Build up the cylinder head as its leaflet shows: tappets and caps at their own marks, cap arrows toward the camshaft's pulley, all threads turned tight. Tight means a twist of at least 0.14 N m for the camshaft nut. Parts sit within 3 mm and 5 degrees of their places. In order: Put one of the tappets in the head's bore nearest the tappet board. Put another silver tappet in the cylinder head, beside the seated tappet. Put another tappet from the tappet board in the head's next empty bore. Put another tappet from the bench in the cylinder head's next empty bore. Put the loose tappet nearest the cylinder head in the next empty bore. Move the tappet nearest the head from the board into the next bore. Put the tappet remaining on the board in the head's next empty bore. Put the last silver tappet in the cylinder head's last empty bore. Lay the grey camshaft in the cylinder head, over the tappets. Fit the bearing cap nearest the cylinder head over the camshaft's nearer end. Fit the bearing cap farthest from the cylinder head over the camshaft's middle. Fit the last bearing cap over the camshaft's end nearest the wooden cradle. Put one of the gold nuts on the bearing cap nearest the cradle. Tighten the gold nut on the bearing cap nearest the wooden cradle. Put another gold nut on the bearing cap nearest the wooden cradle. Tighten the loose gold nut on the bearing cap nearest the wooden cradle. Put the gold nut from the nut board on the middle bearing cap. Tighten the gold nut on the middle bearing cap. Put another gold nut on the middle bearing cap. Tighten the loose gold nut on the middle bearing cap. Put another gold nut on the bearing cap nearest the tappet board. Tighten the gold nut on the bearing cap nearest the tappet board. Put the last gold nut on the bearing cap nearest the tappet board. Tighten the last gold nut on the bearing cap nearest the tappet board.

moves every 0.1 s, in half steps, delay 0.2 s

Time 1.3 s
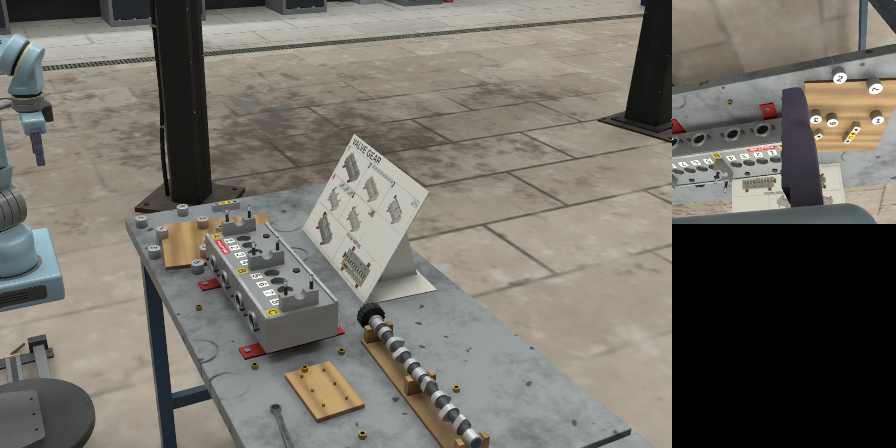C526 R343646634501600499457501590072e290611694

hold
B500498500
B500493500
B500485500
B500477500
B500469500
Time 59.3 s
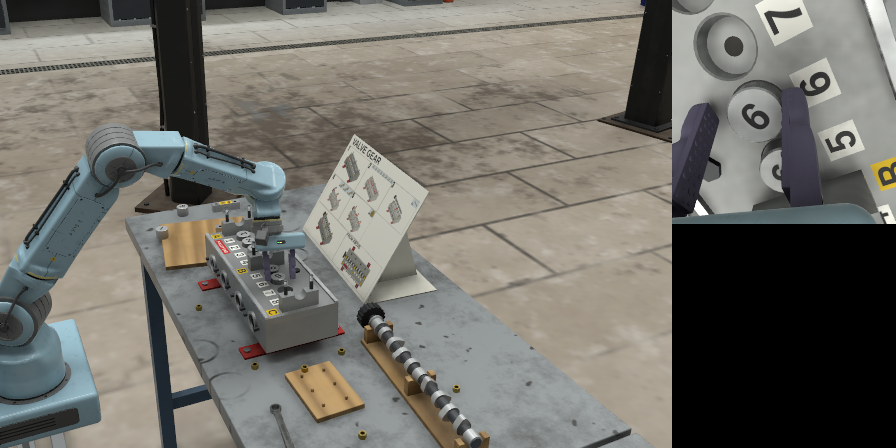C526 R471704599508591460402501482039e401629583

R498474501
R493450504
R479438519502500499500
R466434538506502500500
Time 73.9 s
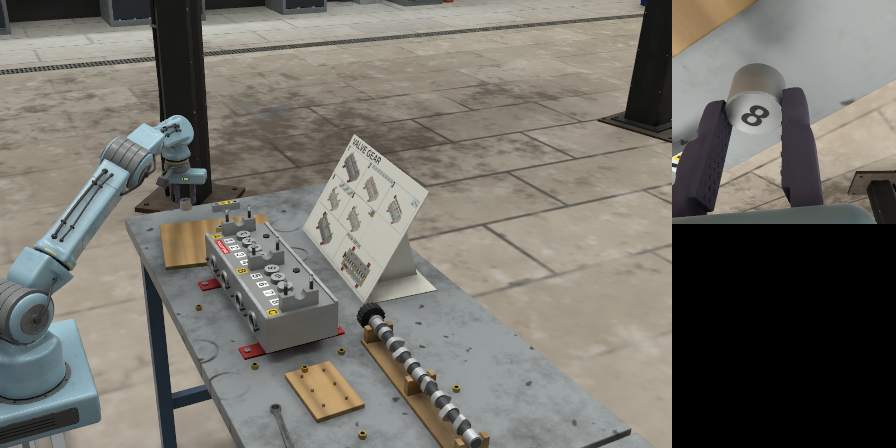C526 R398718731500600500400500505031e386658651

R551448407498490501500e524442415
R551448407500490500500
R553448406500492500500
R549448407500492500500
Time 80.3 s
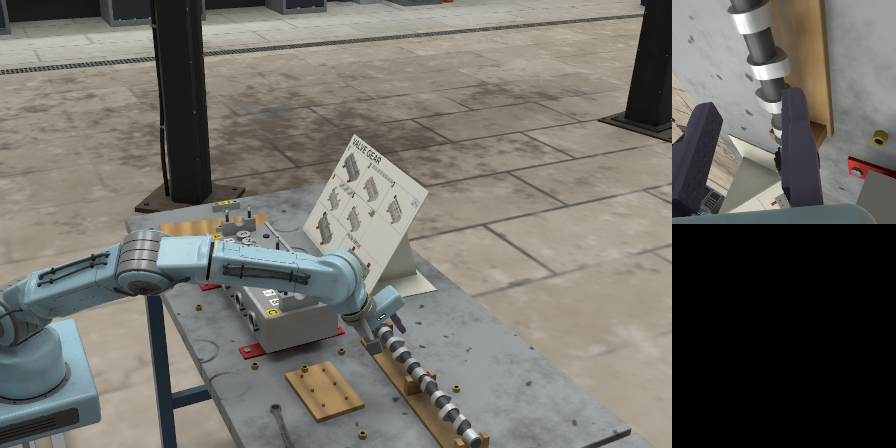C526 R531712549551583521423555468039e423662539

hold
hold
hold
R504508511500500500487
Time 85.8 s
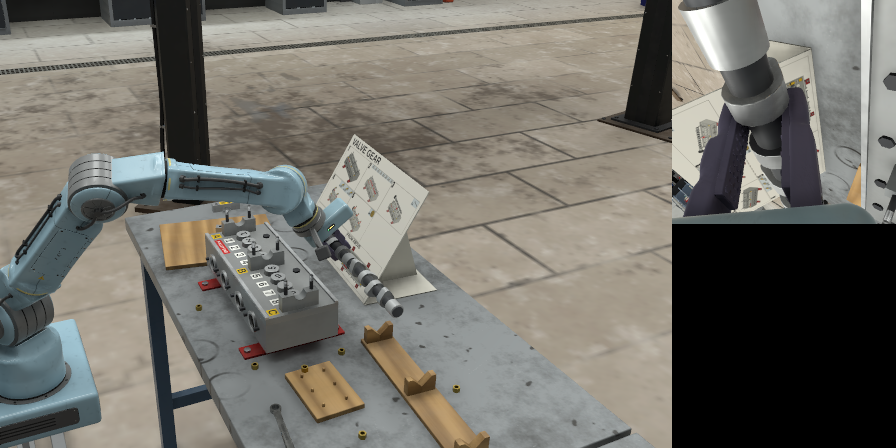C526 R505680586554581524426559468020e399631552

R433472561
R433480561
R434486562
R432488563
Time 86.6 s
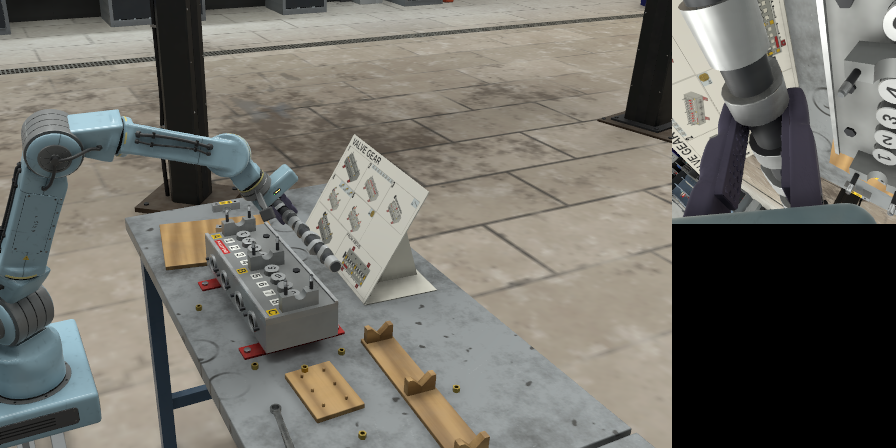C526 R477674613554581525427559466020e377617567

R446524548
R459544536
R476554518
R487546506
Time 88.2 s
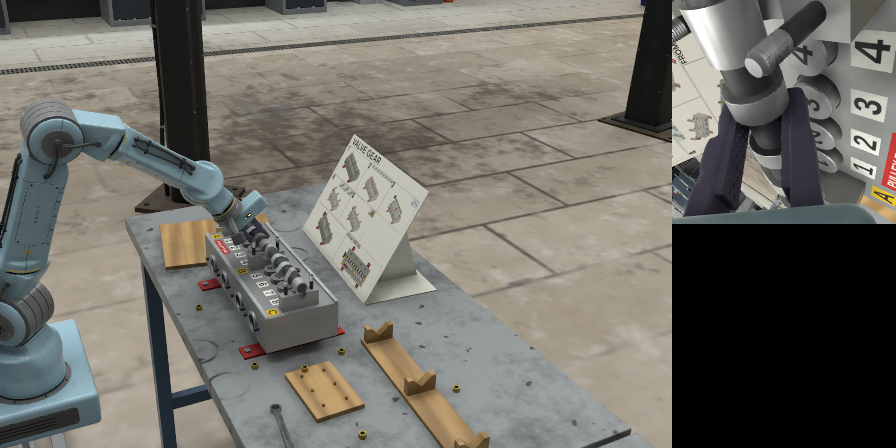C526 R461697629554581526428559465020e375616576

hold
hold
R498502501501500502510
hold
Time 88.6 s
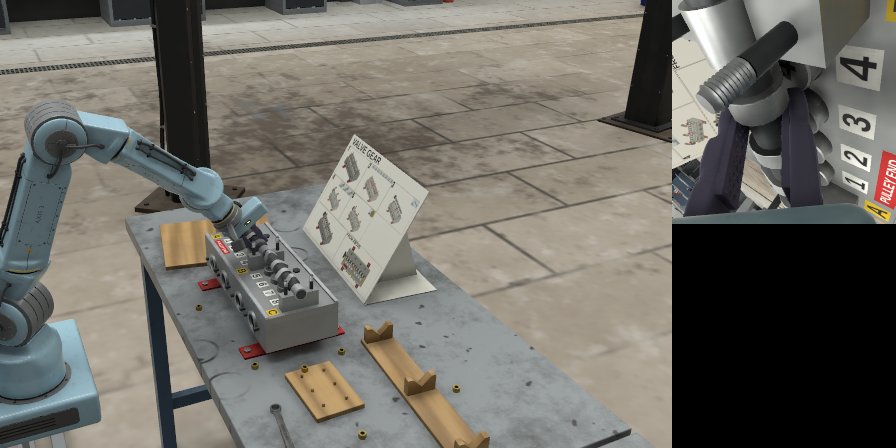C526 R461700629554580526428560465021e376616577

hold
hold
hold
R498502501
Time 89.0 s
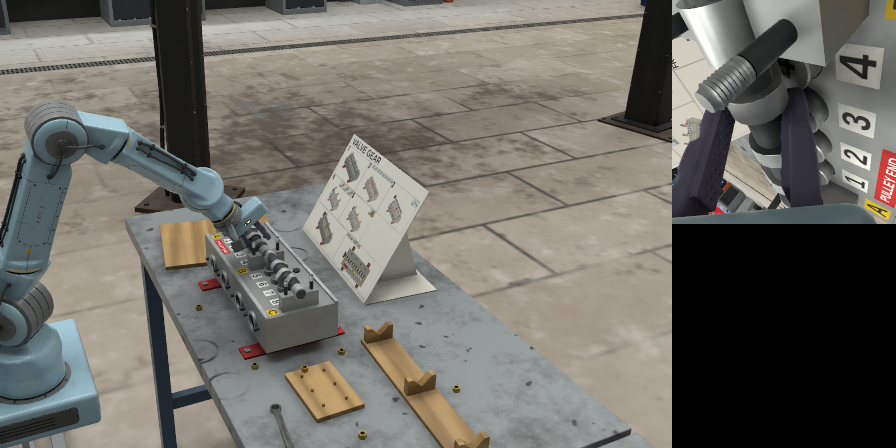C526 R461700629553580526427559465031e377616577

R494500500
R487492498
R483480493
R477458488
R473444487500502500500
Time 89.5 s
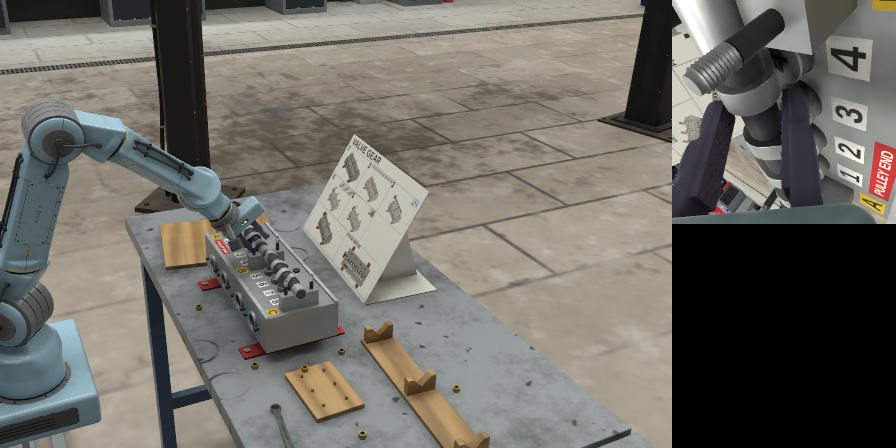C526 R459699629553581526427559465031e375616577

R478444505506512505500
R489454524512524513500
R492470540517540520500
R489484552520552523500
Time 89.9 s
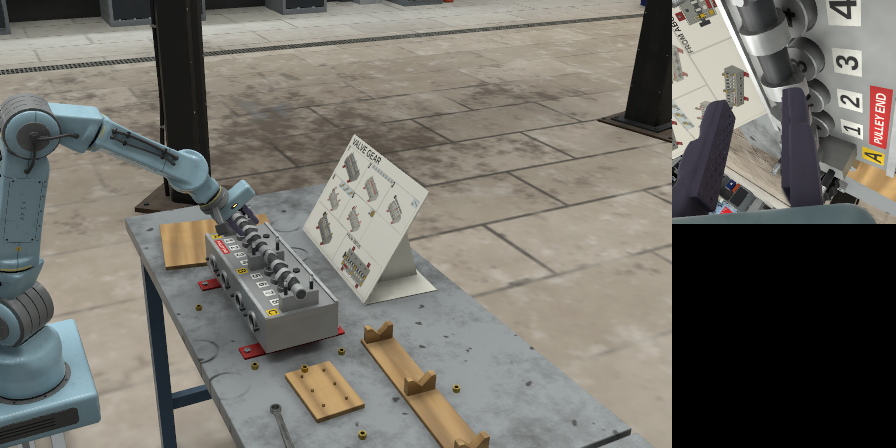C526 R454688628553581525424558472031e365613576

R489492558522560525500
R487494560522566525500
R486496563522568525500
R485498567522572525500e542516533
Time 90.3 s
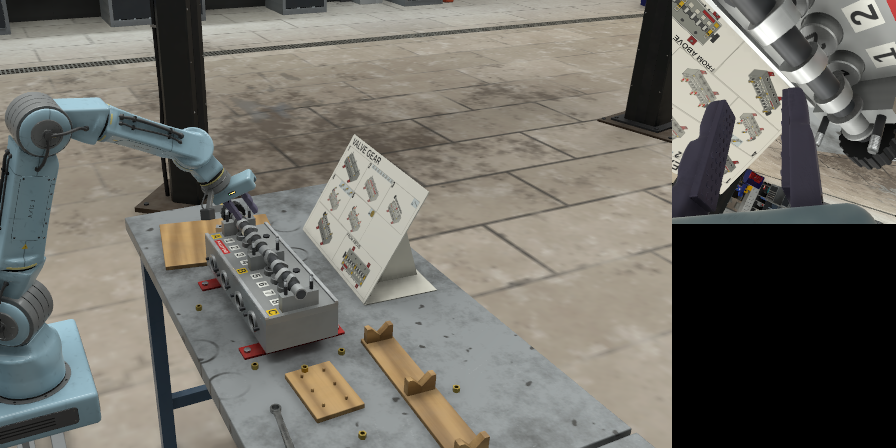C526 R452685639547586518412545514031e368613581

R485500572522580525500e546520540
R484502576522586523500
R483502579519588519500
R481502581516592518500
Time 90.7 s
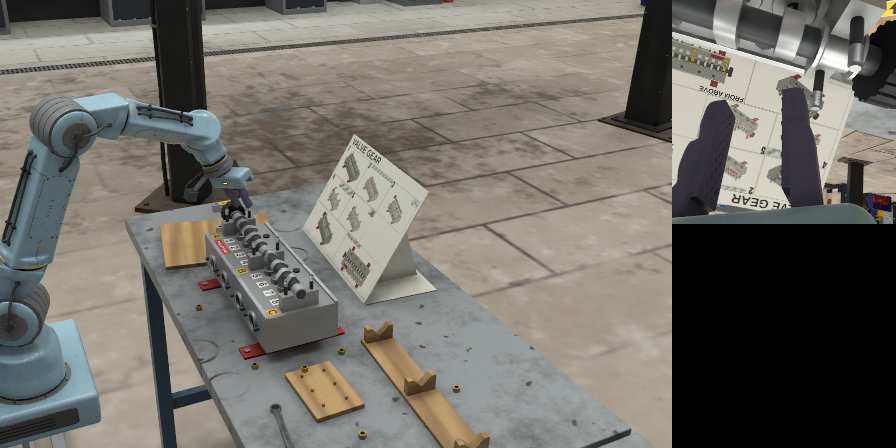C526 R448684654538592510429522567031e376617589

R481502581515594516500
R482506577514592512500
R482516577512592511500
R485544567507580508500
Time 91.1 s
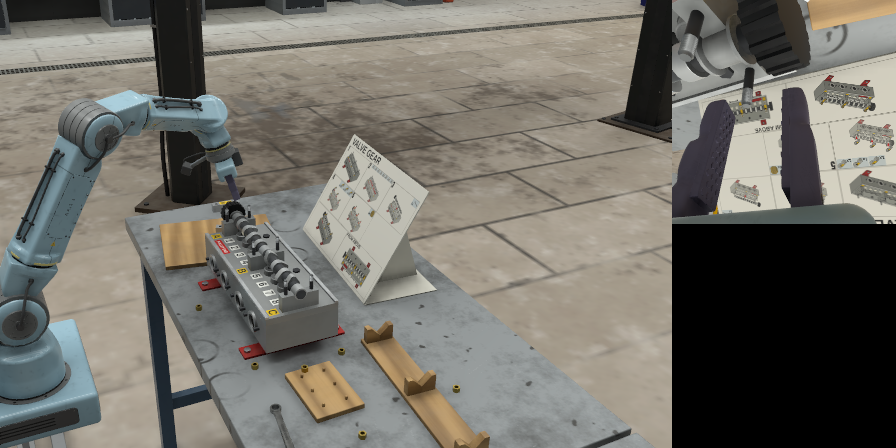C526 R444685672528596499488505599031e384623604

R487576552504562505500e529544558
R492600534503542503500
R495614518503526501500
R497604509502514499500
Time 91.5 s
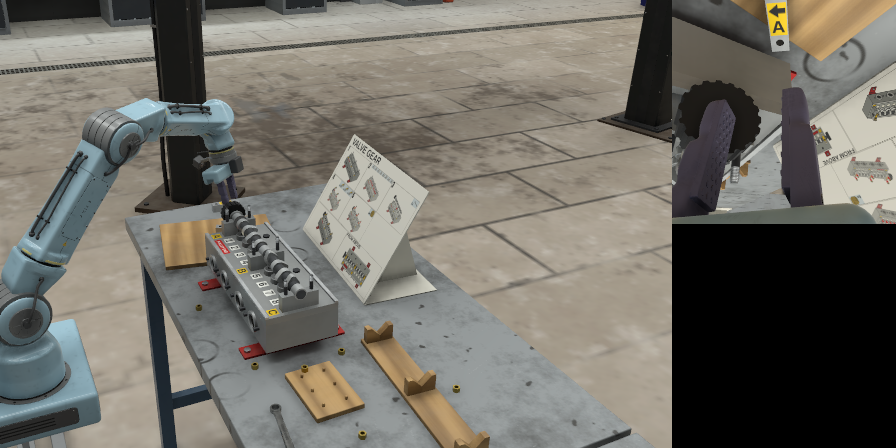C526 R441697685520598491542500591031e389632620

R495582506500508500500
R499548503500504500500
R501520502
R500500500
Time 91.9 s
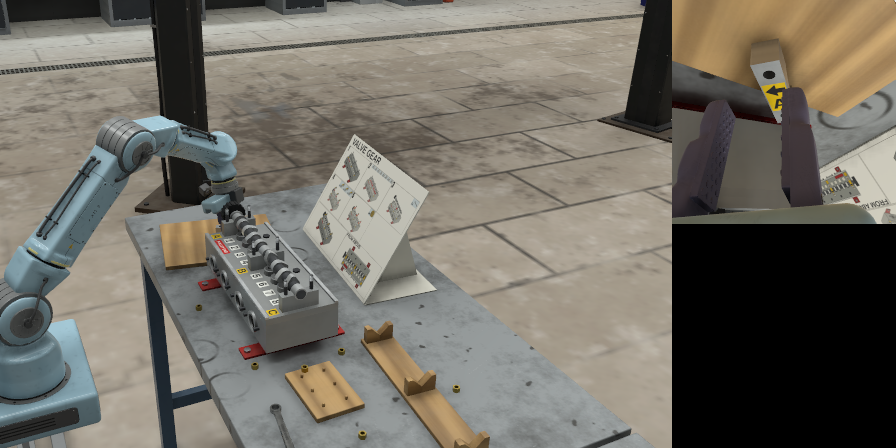C526 R440717687518598489551500586031e394639626

hold
hold
R508512493
R521528485501500502500
R522536483
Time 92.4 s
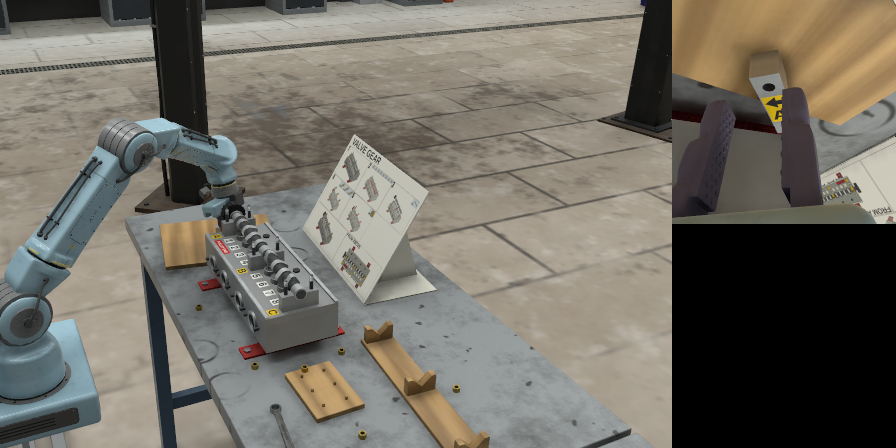C526 R440718687518598489551500586031e394640627

R513534488
R503522495
hold
hold
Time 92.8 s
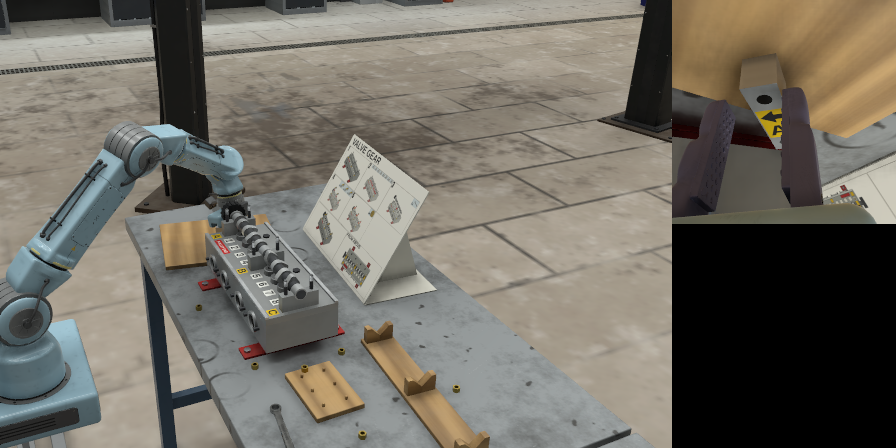C526 R444725685518598489551500586031e398642626

R500500500500500500469
hold
hold
hold
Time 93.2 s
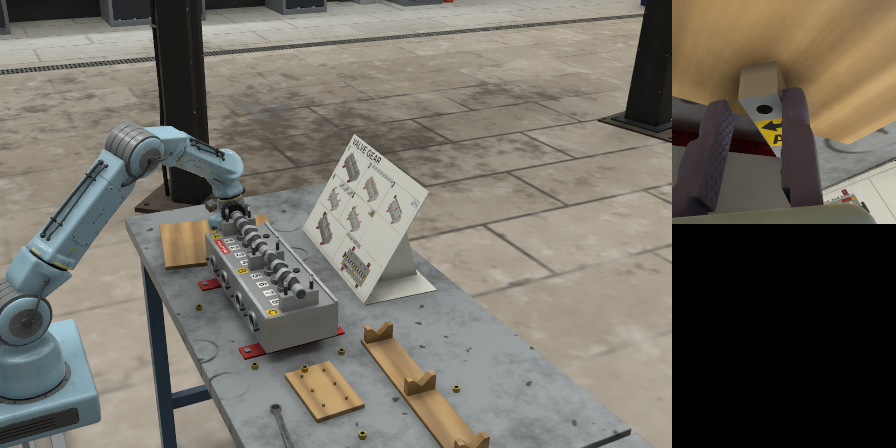C526 R444726684518598489551500586030e398642626

hold
hold
R501498502
R495482510
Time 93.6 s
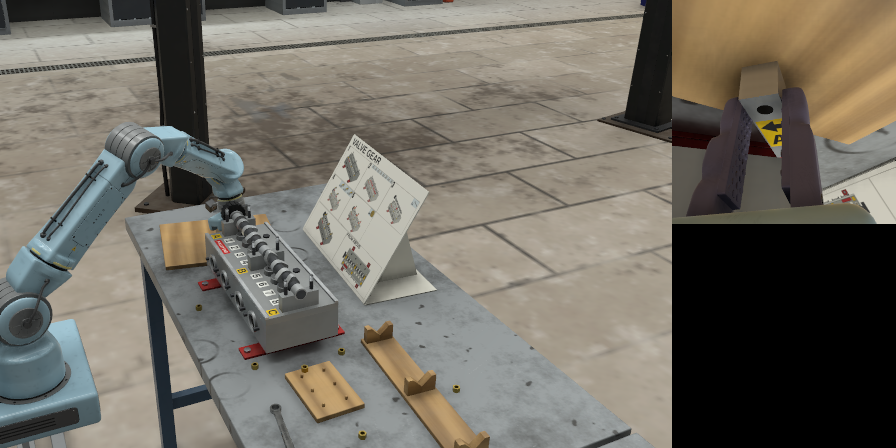C526 R444726684518598489551500586019e398642626

R486460521
R478430530e480486502
R474408531e473482502
R475392527500502500500e469480501
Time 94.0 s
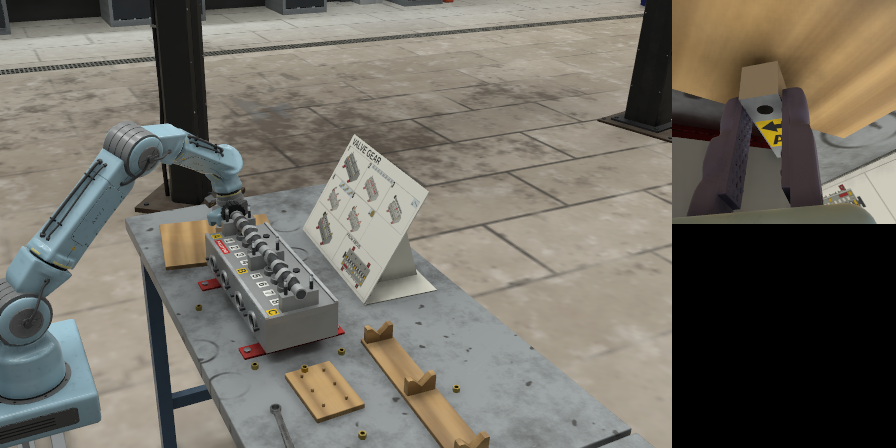C526 R443722687517598489551500586019e396641627

R477386522500504500500e469480501
R487386506503518501500e475482499
R499390490506538500500e482486495
R514414471509560501500e495490489
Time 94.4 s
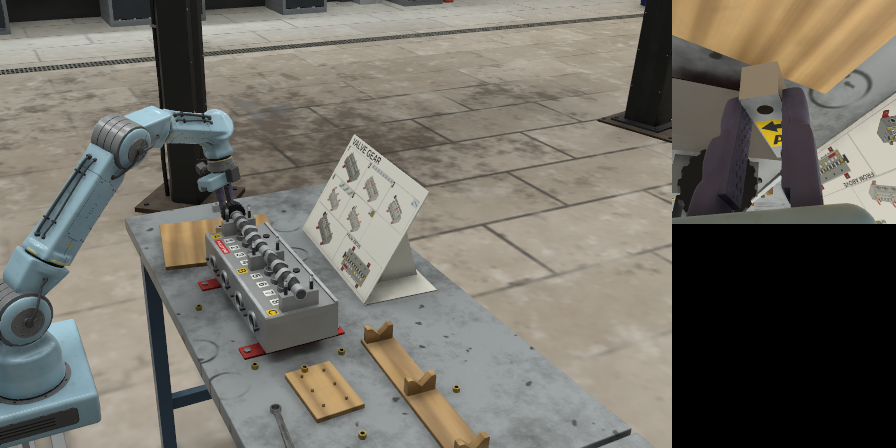C526 R437700692517598489553500585019e390637627

R522440457510580505500
R528468449508592506500
R530486447506596505500
R530496447504598505500
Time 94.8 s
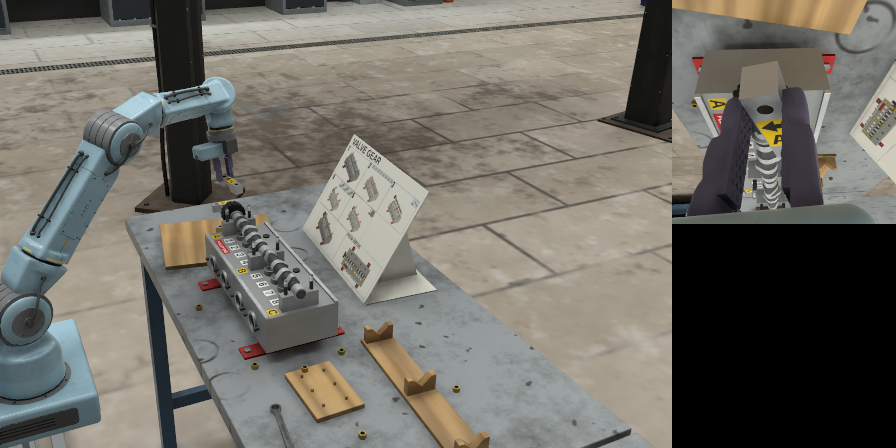C526 R439681687510599490583497556019e388635625

R530500447502598506500
R530502447497598505500
R528504447495596504500
R528506447493594504500
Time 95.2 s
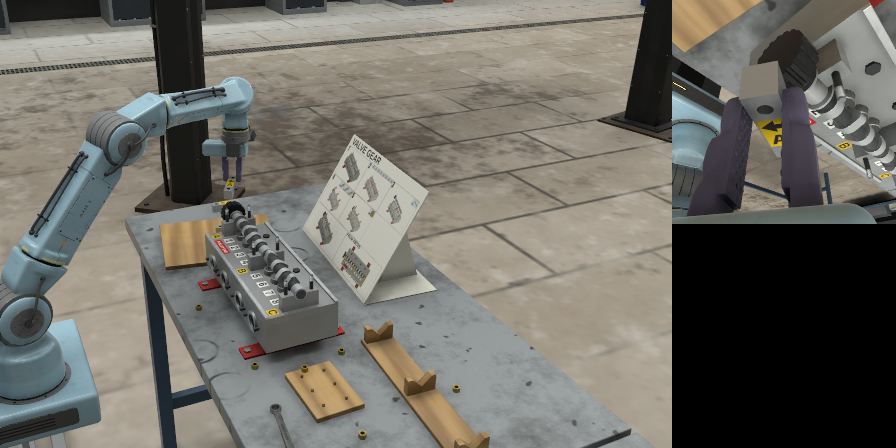C526 R445679675498599490599501485019e391634621

R526506448491592505500e522504485
R521514460491572505500
R514522472493550504500
R508520485494530502500
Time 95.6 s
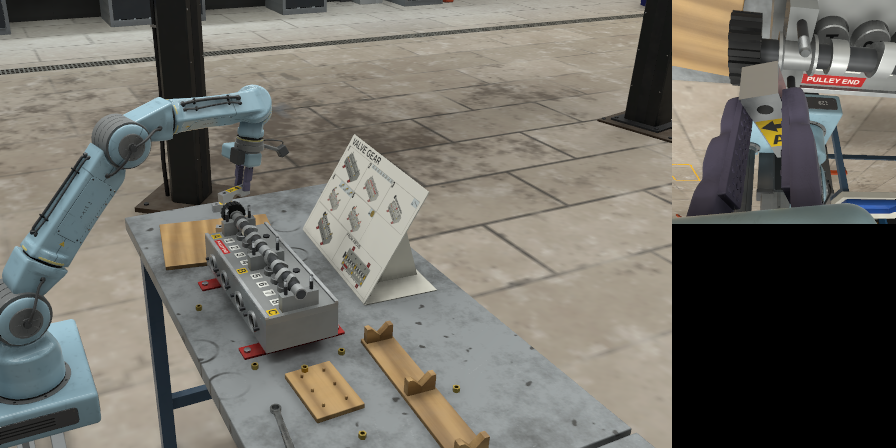C526 R451680664487599491564502423019e394635619

hold
hold
R498508501
R498520501503500501500
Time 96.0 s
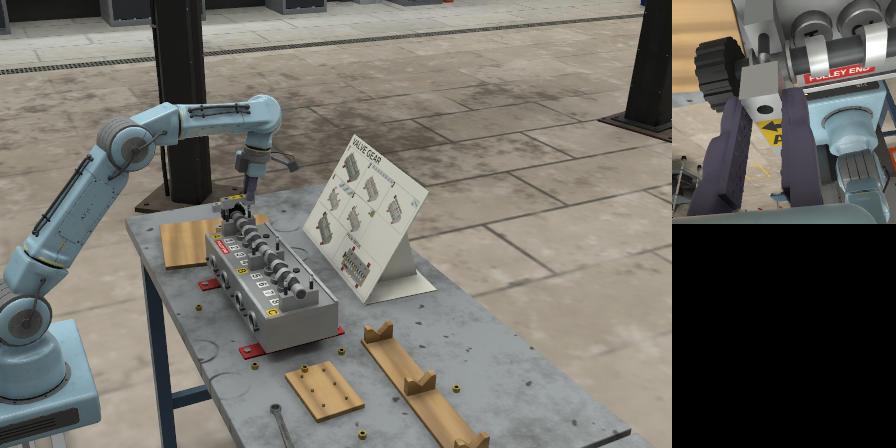C526 R453684660482598491543499410019e396636618

R499528503
R500530500
R500532500
R500530500
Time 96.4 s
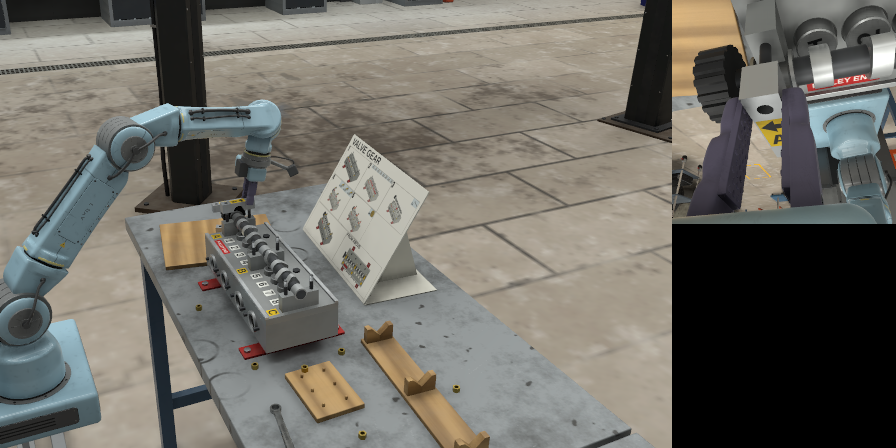C526 R453687660482598492543500410019e396636618

R500518500
hold
hold
R500502500500500500510
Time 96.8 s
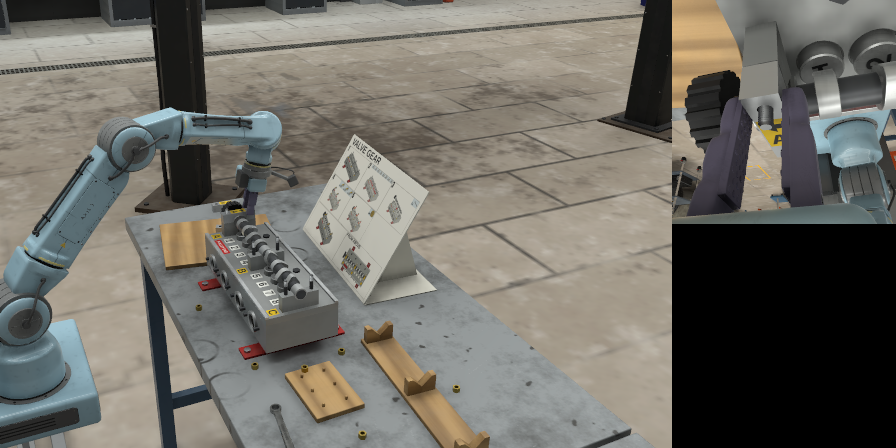C526 R453693660482598492543500410019e396636618

R500502500500500500506
hold
hold
R499484498
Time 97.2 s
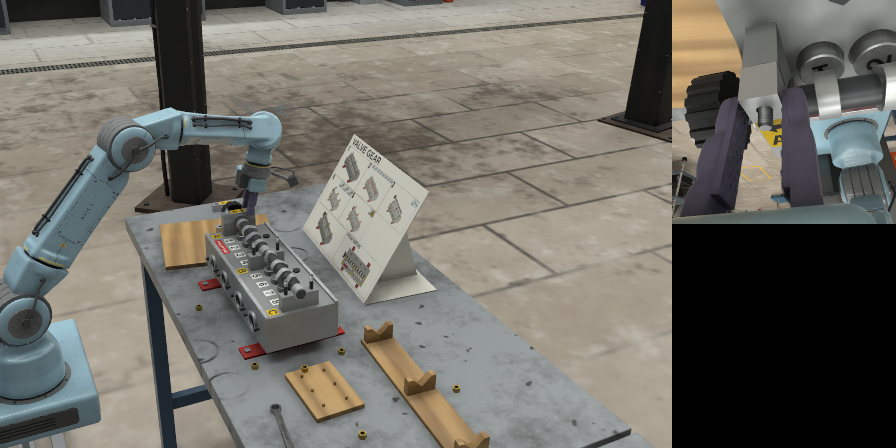C526 R453693660482598492543501410025e396636618

R501456497
R500446500502492499500
R497460509504478501500
R492480521508456500500
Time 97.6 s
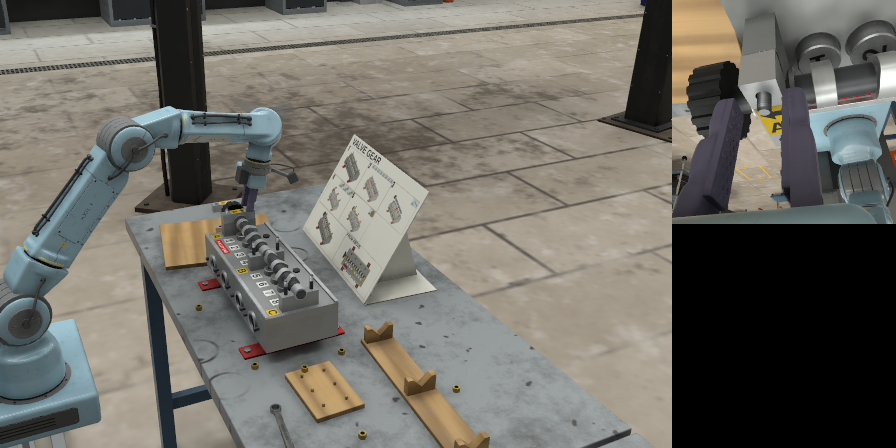C526 R453689660482598492543501410025e396636618

R487494533514432498500
R484500543517414495500
R483502547517408495500
R481506548515404493500
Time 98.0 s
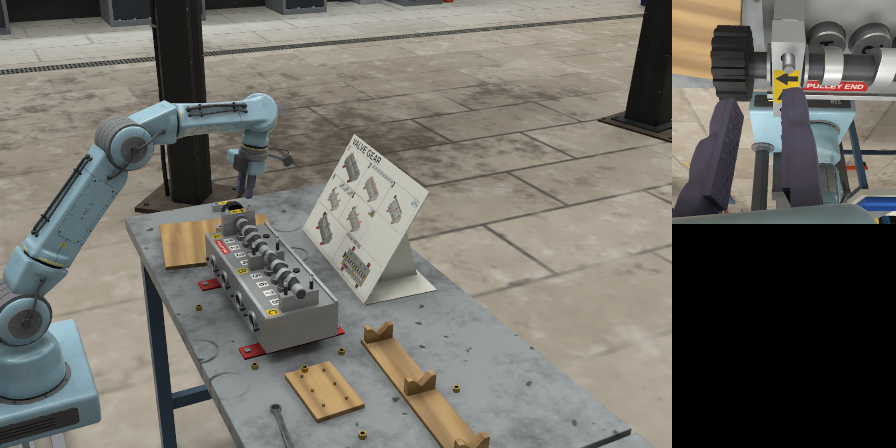C526 R452683664485599493570505428025e395635618

R483510547512402492500e499498498
R481514548510402493500
R483520547508404493500
R481522548506402492500
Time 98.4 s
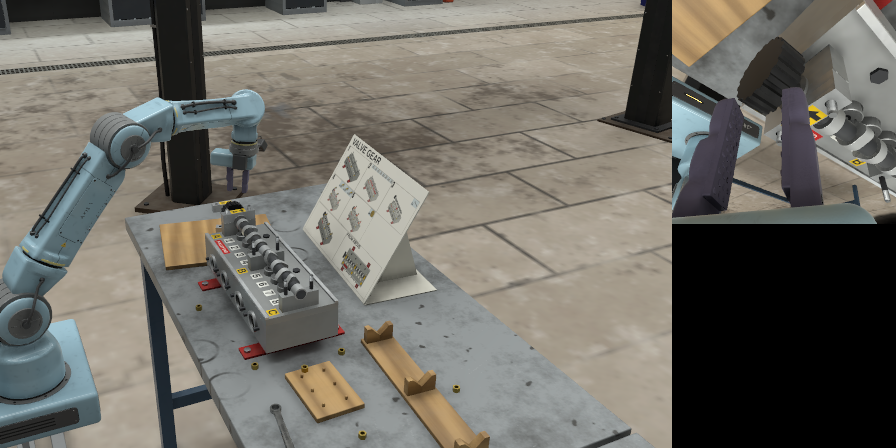C526 R448684674495600497600505493025e394634618

R481522548505404490500
R481524548503402489500
R481524548500404487500
R481524548498402486500
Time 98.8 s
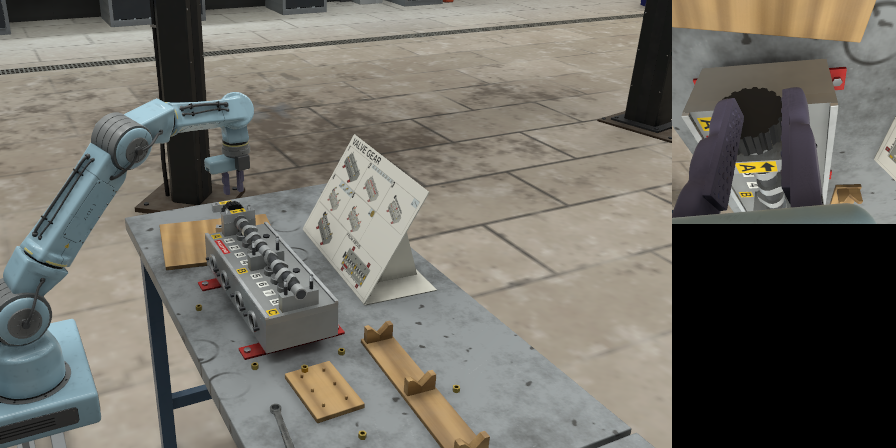C526 R444689685503600500579497562025e394635620

R481524546495402485500e505512511
R481524548493402483500e509514514
R483522547491404484500
R481522548489406485500
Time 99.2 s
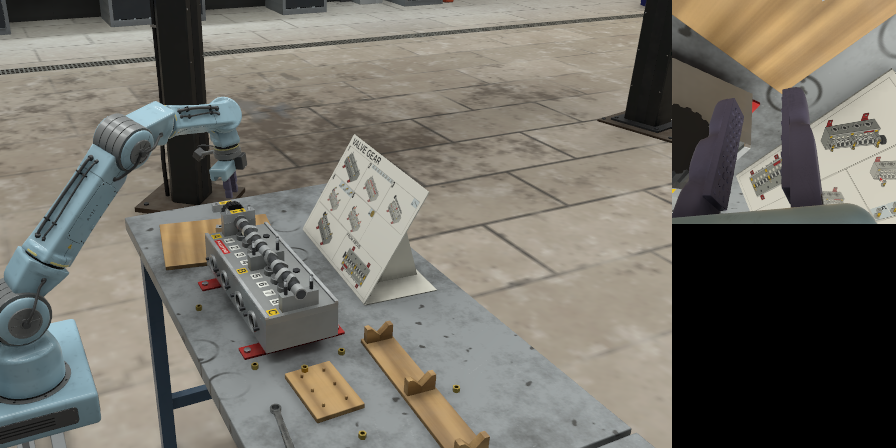C526 R440694695512599504516494599025e394637622

R481524548486406483500
R481524548486404481500
R481524546483406480500
R481524548481406479500
